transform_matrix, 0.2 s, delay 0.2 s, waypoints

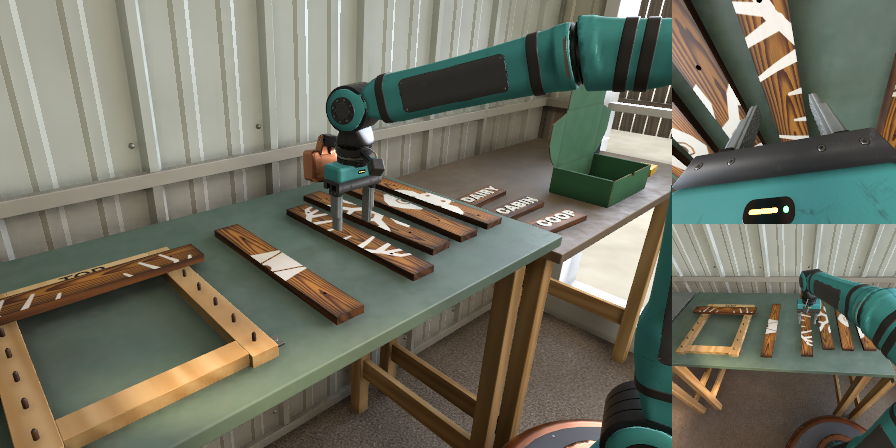R 608 182 895, 0 0 -100, 0 100 0, 68. Camera -56 783 1277, 70 -59 -40, -64 -77 1
matrix: -1.000 0.003 -0.002 0.608 0.003 1.000 0.000 0.182 0.002 0.000 -1.000 0.895; gripper: 0.068

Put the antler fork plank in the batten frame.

matrix: -1.000 0.016 0.001 0.608 0.016 1.000 0.005 0.182 -0.001 0.005 -1.000 0.885
